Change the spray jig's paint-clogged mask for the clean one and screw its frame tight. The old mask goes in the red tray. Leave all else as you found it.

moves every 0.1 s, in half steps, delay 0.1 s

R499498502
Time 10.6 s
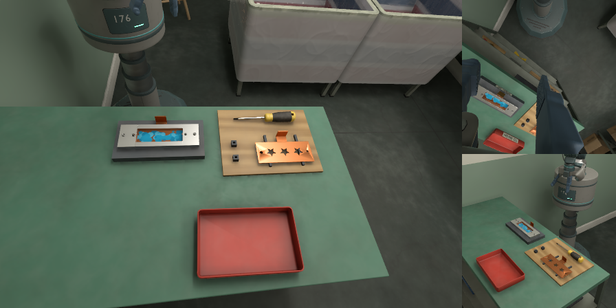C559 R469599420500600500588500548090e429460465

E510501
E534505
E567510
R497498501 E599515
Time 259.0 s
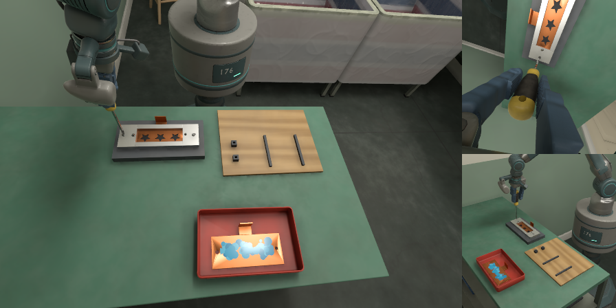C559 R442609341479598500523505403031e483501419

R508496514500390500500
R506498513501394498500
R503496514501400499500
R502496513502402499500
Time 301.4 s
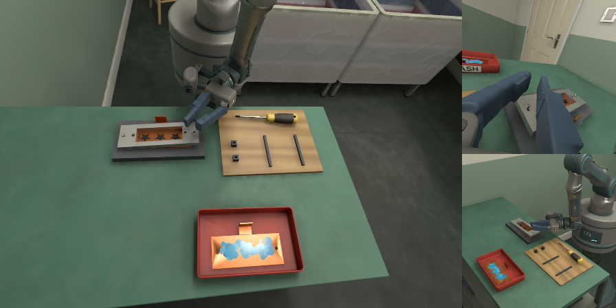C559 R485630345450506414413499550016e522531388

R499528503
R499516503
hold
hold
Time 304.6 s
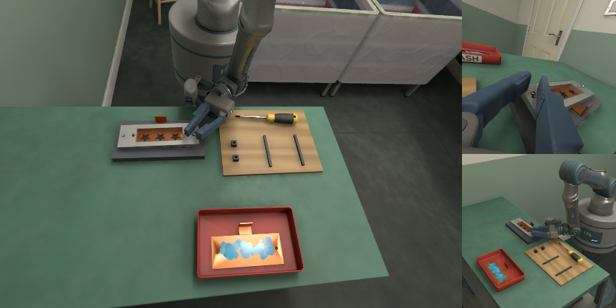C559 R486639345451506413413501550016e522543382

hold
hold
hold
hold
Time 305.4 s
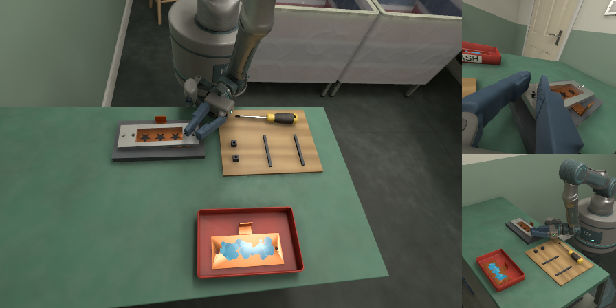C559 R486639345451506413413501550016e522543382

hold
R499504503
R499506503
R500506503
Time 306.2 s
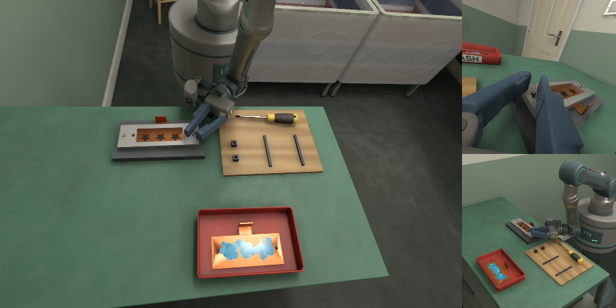C559 R486639345451505413413501550016e522544381

hold
hold
hold
hold
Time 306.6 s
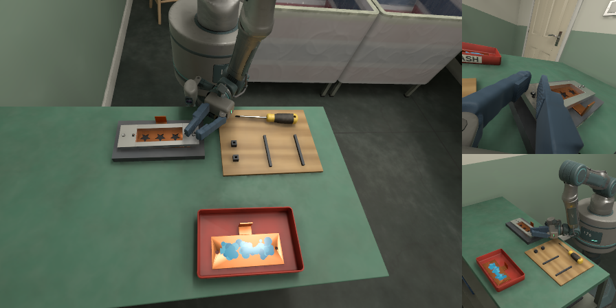C559 R486639345451504413413501550016e522544382

hold
hold
hold
hold
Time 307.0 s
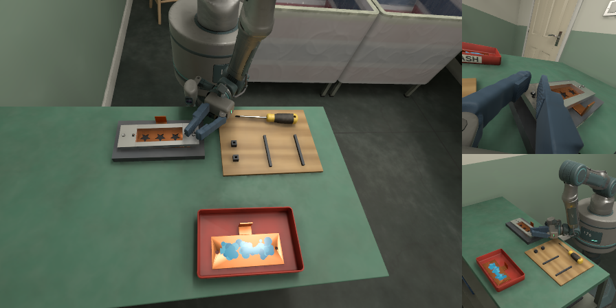C559 R486639345451504413413501550016e522544382

hold
hold
hold
hold
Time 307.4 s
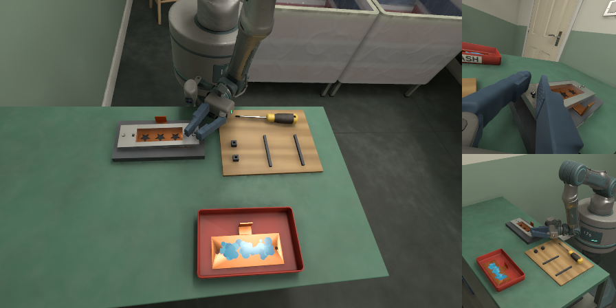C559 R486639345451504413413501550016e522544382

hold
R500500503503500500500
R500502503
R500504503
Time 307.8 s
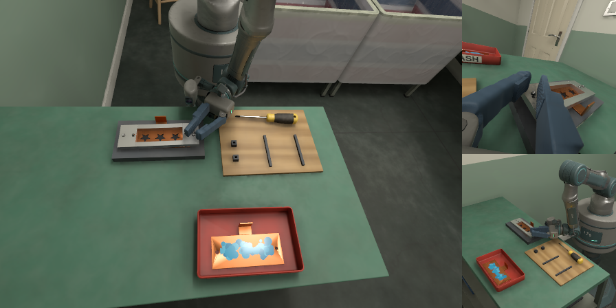C559 R486639345451505413413501550016e522543382

R499506503
R500506503
R500508503
R500510503
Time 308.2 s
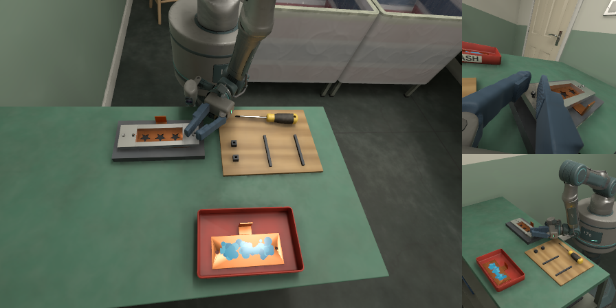C559 R486639345451505413413501550016e522544382

hold
R500512503
hold
hold
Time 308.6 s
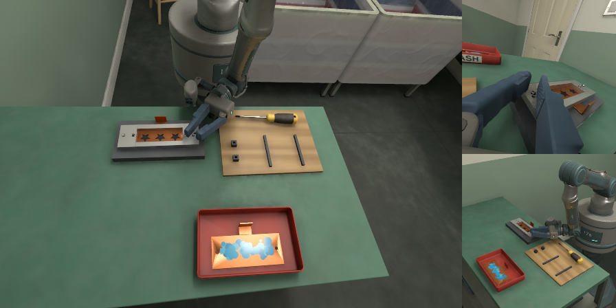C559 R486639345451504413413502550016e522545381

hold
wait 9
R500506503
R500502503
R500498503
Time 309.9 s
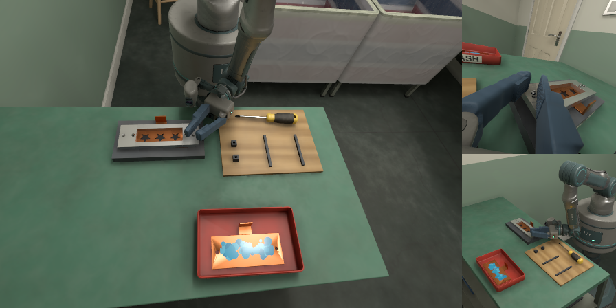C559 R486639345450504413413502550016e522544381

R500496503
R500492503
R500490503
R501486504
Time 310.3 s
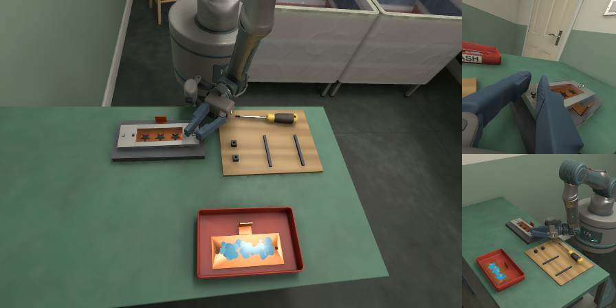C559 R486638345451505413413501550016e522543382

R502482503
R501478502
R499480503
R499486503
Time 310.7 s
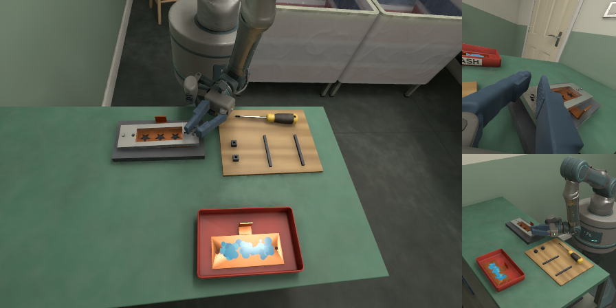C559 R486635345451506413413500550016e522539384

hold
hold
hold
hold
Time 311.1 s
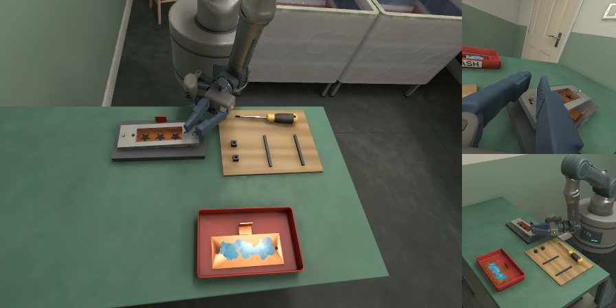C559 R486634345451506413413500550016e522537385

hold
hold
hold
hold
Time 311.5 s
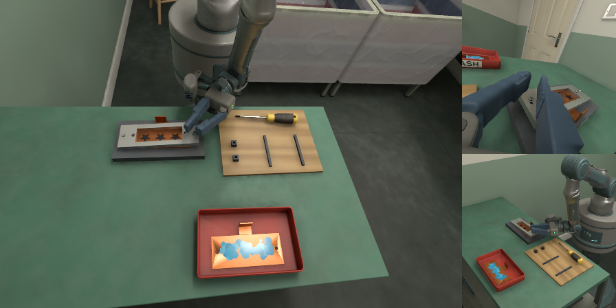C559 R486634345451506413413500550016e522537385

hold
hold
hold
hold
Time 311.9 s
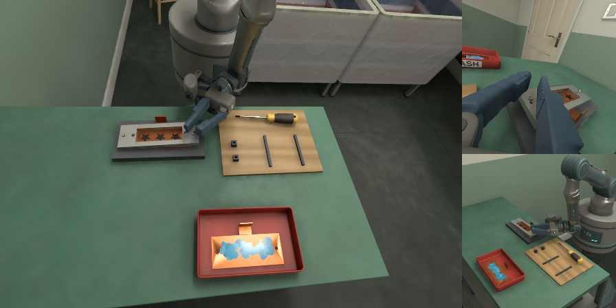C559 R486634345451506413413500550016e522537385

hold
hold
hold
hold
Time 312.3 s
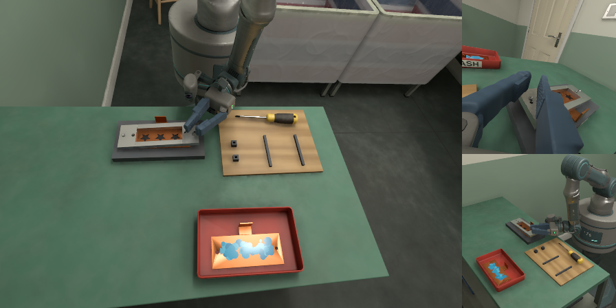C559 R486634345451506413413500550016e522537385

hold
hold
hold
hold
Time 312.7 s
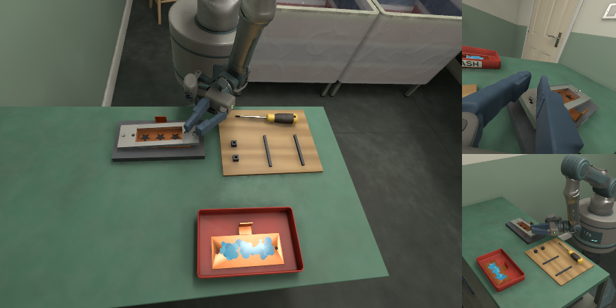C559 R486634345451506413413500550016e522537385

hold
hold
hold
hold
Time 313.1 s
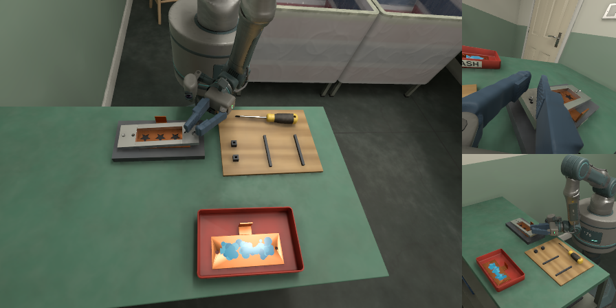C559 R486634345451506413413500550016e522537385

hold
hold
hold
hold
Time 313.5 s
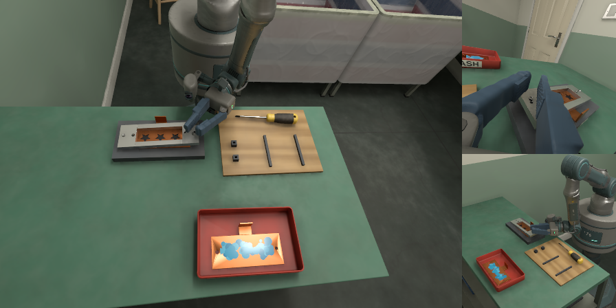C559 R486634345451506413413500550016e522537385

hold
hold
hold
hold
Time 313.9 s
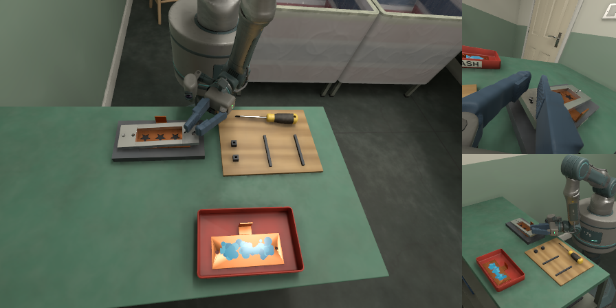C559 R486634345451506413413500550016e522537385

hold
hold
hold
hold
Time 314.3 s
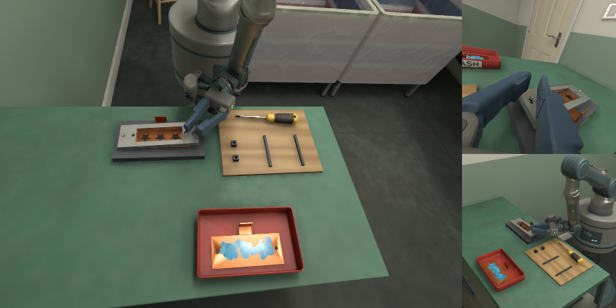C559 R486634345451506413413500550016e522537385

hold
R501496502
R501490502
R499480503
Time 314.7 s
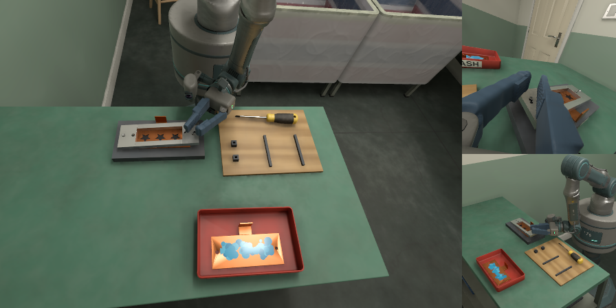C559 R486634345451506413413500550016e522537385

R499470503
R503462505500502500503
R519456512502508499500
R537458521503516498508
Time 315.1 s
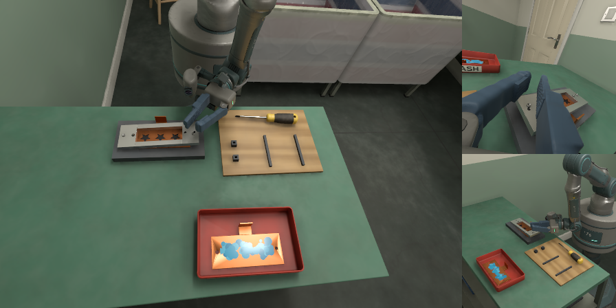C559 R486628345450506414413500550016e521531388

R562474531503526498500
R582494539505534497505
R594504544507536495500
R593504548505538494505
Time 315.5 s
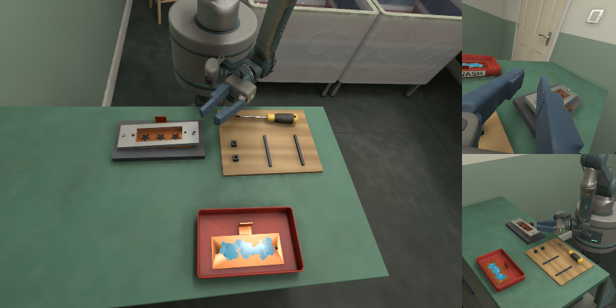C559 R498623351436509424423500564029e539523402

R593504547505538493500
R592506546504538493505
R592506546505538494500
R594506546506538492506
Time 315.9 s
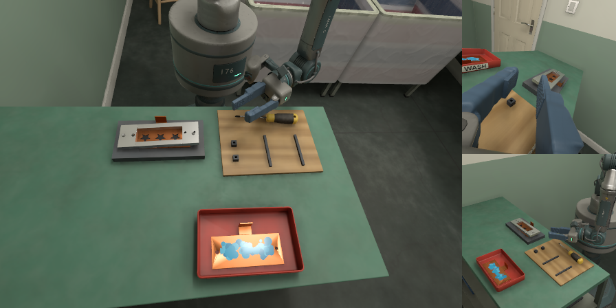C559 R519625361418515444444501583039e556523414

R593506547503538490500
R593506547502538492505
R592506545503538493500
R588508542502536492500
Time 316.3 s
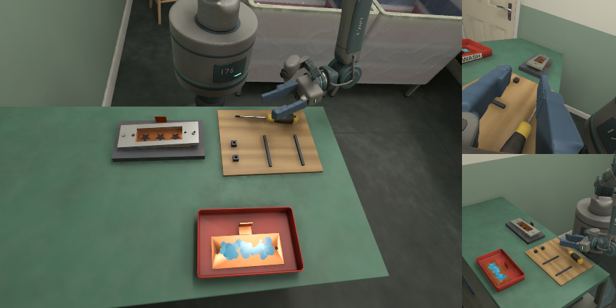C559 R540626371407522470469501595050e566528419

R560522532501528494500
R531538522501518496500
R505540509
R494532501
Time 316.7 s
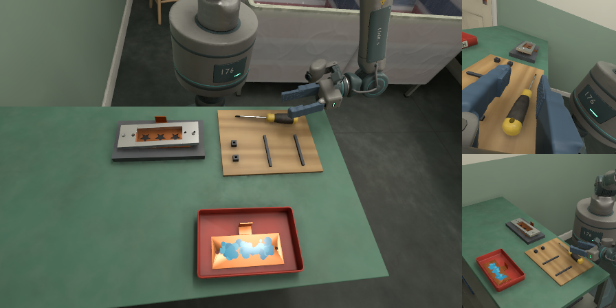C559 R554631378404527489489500599050e572536418

R492518501500502500500
hold
hold
hold
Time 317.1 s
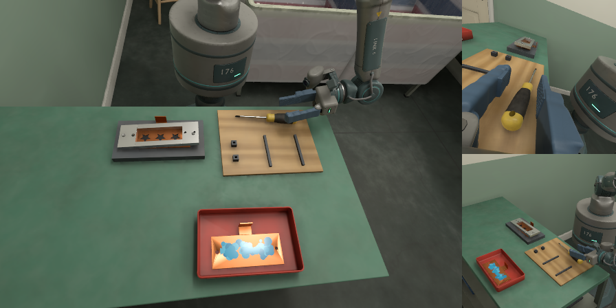C559 R554636378404527491490500600050e573540417

hold
R496498500
R494498497
hold
